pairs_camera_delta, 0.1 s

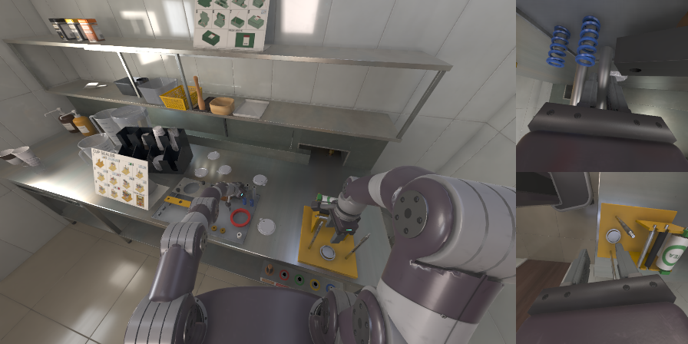R 259 209 597, 0 73 69, 0 -69 73, 48. L -65 113 1054, 54 12 83, -69 -51 52, 21. Base. Camera 882, 0 -72 -69

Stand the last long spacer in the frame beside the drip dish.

R: position x=-27 y=-1 z=+21 rotation rx=+0.9 ry=-13.2 rz=-4.4 grip=+3 | L: position x=+1 y=-20 z=-20 rotation rx=-0.2 ry=+0.2 rz=+0.0 grip=-21 | base forward=+0 left=+0 turn_left=+0.0
